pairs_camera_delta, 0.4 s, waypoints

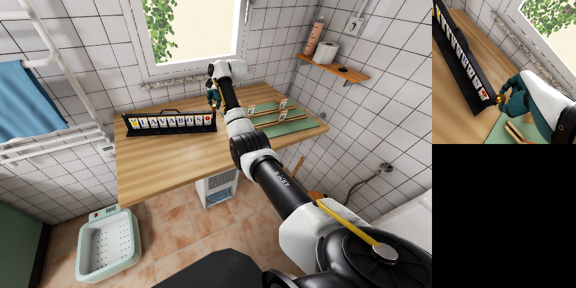R -8 -181 793, -2 69 72, -59 -59 55, 8, tips 9 30 124, 20 62 126, 7 45 69, -10 41 62, -22 41 56. Base. Camera 570, 2 -70 -72

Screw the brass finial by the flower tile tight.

position x=+0 y=+1 z=+0 grip=+4 thumb thumb_x=+7 thumb_y=-5 thumb_z=+0 index index_x=-6 index_y=+4 index_z=+0 middle middle_x=+0 middle_y=+0 middle_z=+0 ring ring_x=+0 ring_y=+0 ring_z=+0 little little_x=+0 little_y=+0 little_z=+0 | base forward=+0 left=+0 turn_left=+0.0
